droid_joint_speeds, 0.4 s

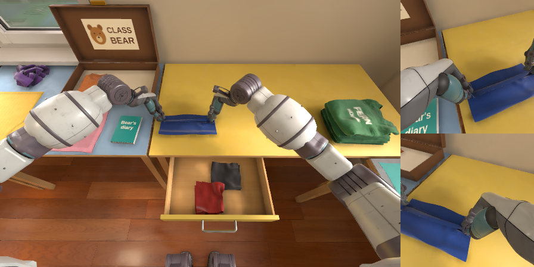R joints 56 33 -44 103 44 -74 53, 684 -53 775, -28 37 -89, 96 3 -29, 0, tips 20 49 153, 30 62 155, 8 60 154. L joints 60 50 -50 103 58 -62 49, 679 191 778, -28 -37 -88, -96 3 29, 0, tips 20 -53 153, 32 -64 155, 6 -58 153. Torso joints 465. Base. Head 0 58. Camera 193 0 1410, 53 0 -85, 0 -100 0

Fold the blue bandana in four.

[0.02, -0.01, 0.00, -0.03, 0.01, 0.00, -0.02, 0.76, -0.009, -0.117, 0.033, 0.001, 0.103, 0.021, -0.001, 0.081, 0.013, 0.01, -0.02, 0.00, -0.03, 0.01, 0.00, -0.02, 0.74, -0.009, 0.125, 0.033, 0.001, -0.109, 0.023, -0.003, -0.072, 0.013, 0.000, 0.000, 0.000, 0.000, 0.00, 0.00]
